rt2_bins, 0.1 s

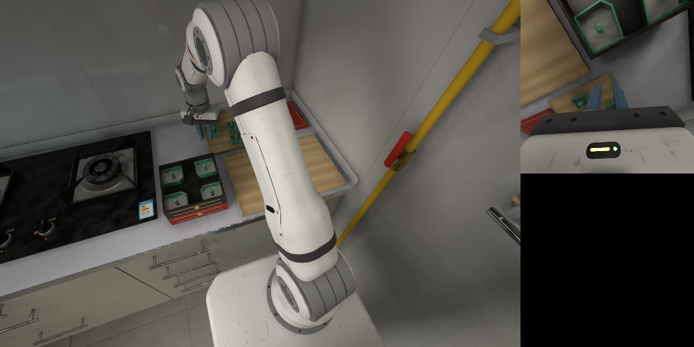R 614 114 113, 0 0 -100, 36 93 0, 20. Base. Camera -7 126 688, 57 -19 -80, -32 -95 0

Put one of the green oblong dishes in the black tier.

0 146 122 128 128 127 123 189 128 128 128
